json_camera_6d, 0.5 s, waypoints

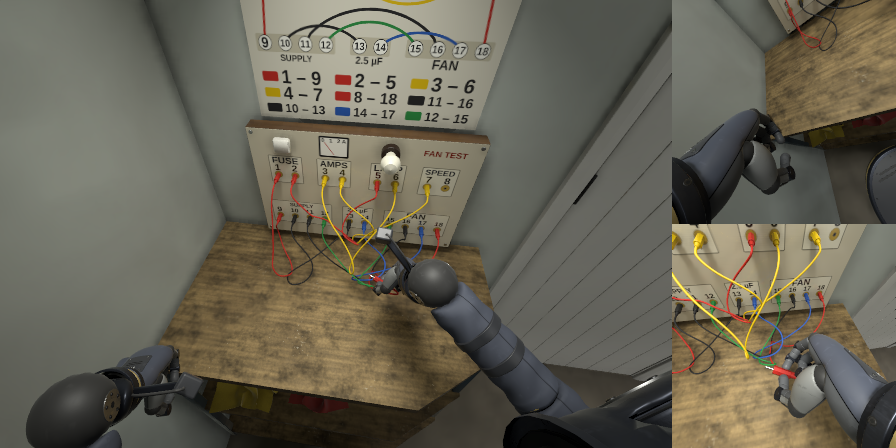R 96 135 668, -51 51 69, 57 -40 72, 0, tips 17 35 106, 19 57 108, 6 45 63, -10 43 56, -22 41 51. L -280 287 514, -1 80 61, 21 59 -78, 7, tips 17 -31 106, 18 -63 108, 6 -43 74, -10 -41 66, -22 -39 59. Base. Head -18 46. Camera 728, 0 -70 -72
{"right": {"position": [0.096, 0.135, 0.668], "rotation": [-0.645, -0.760, 0.081, 0.566, -0.404, 0.718], "gripper": 0.000, "thumb": [0.017, 0.035, 0.106], "index": [0.019, 0.057, 0.108], "middle": [0.006, 0.045, 0.063], "ring": [-0.010, 0.043, 0.056], "little": [-0.022, 0.041, 0.051]}, "left": {"position": [-0.280, 0.287, 0.514], "rotation": [0.978, -0.117, 0.172, 0.207, 0.595, -0.777], "gripper": 0.007, "thumb": [0.017, -0.031, 0.106], "index": [0.018, -0.063, 0.108], "middle": [0.006, -0.043, 0.074], "ring": [-0.010, -0.041, 0.066], "little": [-0.022, -0.039, 0.059]}, "base": [0.000, 0.000, 0.000], "head": [-0.313, 0.799]}

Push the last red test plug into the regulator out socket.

{"right": {"position": [0.213, 0.069, 0.651], "rotation": [-0.160, -0.942, 0.295, 0.866, 0.010, 0.499], "gripper": 0.000, "thumb": [0.019, 0.047, 0.099], "index": [0.021, 0.045, 0.101], "middle": [0.007, 0.046, 0.062], "ring": [-0.010, 0.042, 0.057], "little": [-0.022, 0.041, 0.051]}, "left": {"position": [-0.280, 0.287, 0.515], "rotation": [0.978, -0.116, 0.172, 0.207, 0.594, -0.777], "gripper": 0.007, "thumb": [0.017, -0.031, 0.106], "index": [0.018, -0.063, 0.108], "middle": [0.006, -0.043, 0.074], "ring": [-0.010, -0.041, 0.065], "little": [-0.021, -0.039, 0.059]}, "base": [0.000, 0.000, 0.000], "head": [-0.313, 0.799]}
